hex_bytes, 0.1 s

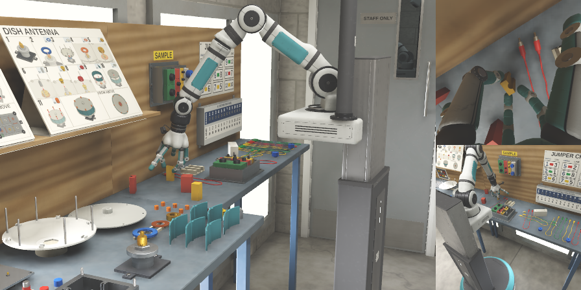R -182 484 2041, -20 97 10, 94 22 -27, 36, tips 0 -26 146, 113 -36 129, 15 21 147, -15 21 147, -113 -37 129. Base. Camera 540, 0 19 98, 100 0 0

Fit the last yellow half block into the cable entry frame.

7FF802807800800800D43800800800800800800800800800800800800800800800800800800
